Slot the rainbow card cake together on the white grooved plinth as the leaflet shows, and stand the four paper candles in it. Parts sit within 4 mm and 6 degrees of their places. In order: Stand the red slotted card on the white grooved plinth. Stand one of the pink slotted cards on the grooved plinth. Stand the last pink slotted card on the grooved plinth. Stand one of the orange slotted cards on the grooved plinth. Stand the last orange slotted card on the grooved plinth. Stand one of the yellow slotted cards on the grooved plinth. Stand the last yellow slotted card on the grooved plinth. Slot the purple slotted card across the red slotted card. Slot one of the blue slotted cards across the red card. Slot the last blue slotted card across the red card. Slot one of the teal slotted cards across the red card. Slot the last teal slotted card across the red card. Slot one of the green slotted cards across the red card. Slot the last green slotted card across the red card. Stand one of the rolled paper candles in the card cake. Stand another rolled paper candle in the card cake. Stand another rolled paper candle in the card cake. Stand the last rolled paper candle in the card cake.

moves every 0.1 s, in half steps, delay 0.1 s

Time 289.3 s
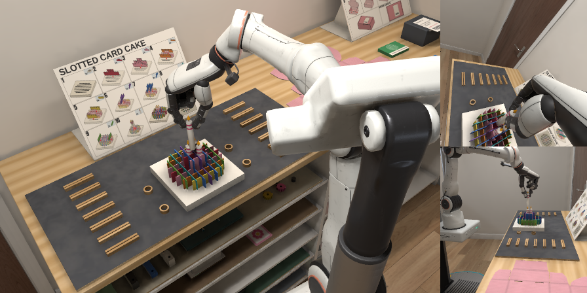C541 R473674471495600501401495515002t522549676i523582677m509564590r485560580l469560572e547600376

R502516499
R501508498
hold
hold
hold
hold
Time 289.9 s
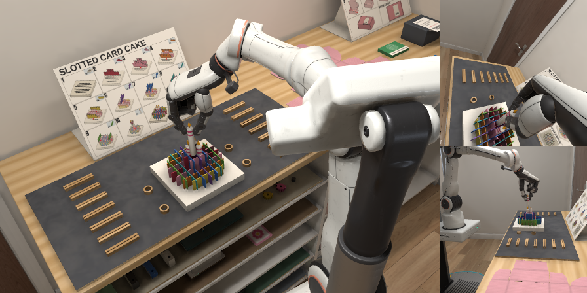C541 R473678471495600501401495515002t522549676i523582677m509564590r485560580l469560572e547600376

hold
R504502499
R504506501501500502500
R504508501501500504500
R504510501
R504510499501500502500
R501510498
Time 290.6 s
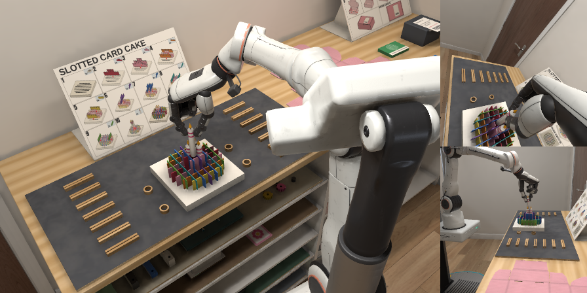C541 R473680472493600501401493515002t522550676i523582677m509564590r485560580l469560572e547600376

R501506498
hold
R502498499t502510498m500500499r500501499
hold
R502500499
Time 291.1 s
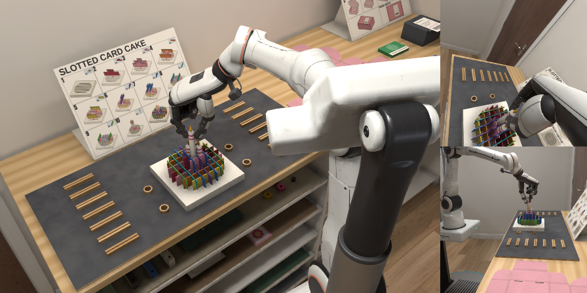C541 R473682472493600501401493515002t522550676i523582677m509564590r485560580l469560572e547600376

R502510499
R501522498
R501540498
R501550498
R499544498498500501500
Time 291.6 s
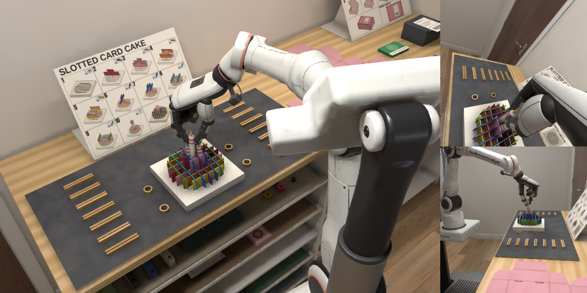C541 R474687472493600501401493514002t522550676i523582677m510564589r486561579l469560572e547600377

R501534498
R502526499
R502520499
R501510498
hold
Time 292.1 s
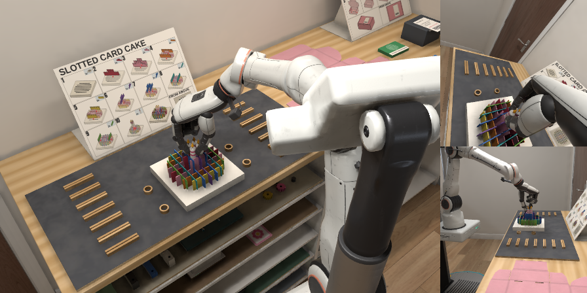C541 R473696472493600500401493515002t522550676i523582677m510564589r486561579l469560572e546601381

hold
hold
hold
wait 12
R502500499t500505499i500494498
Rt500501500i500499500
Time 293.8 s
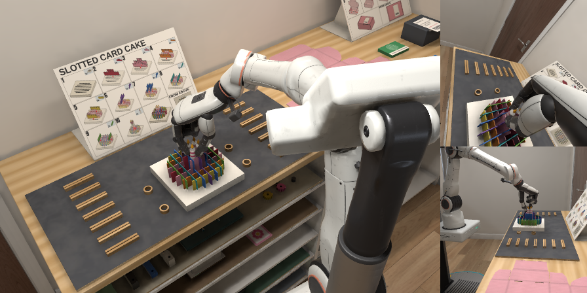C541 R473697472493600501401493515001t523550676i523582677m510564589r486561579l469560572e546601380

Rt500499500i500501500
Rt500499500i500502500
Rt500498500i500502500
R501496498t500498500i500502500
R502488499t500491500i499509500m500500503r500499502l500499502
